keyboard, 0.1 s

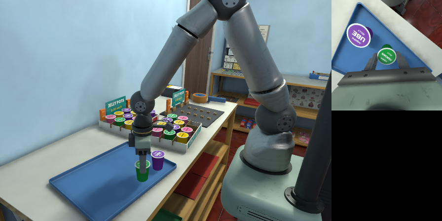R -63 436 625, 0 100 0, 13 0 -99, 53. Base. Camera 1262, 1 35 94, 100 -4 0

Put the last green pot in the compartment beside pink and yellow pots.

> r4 x13
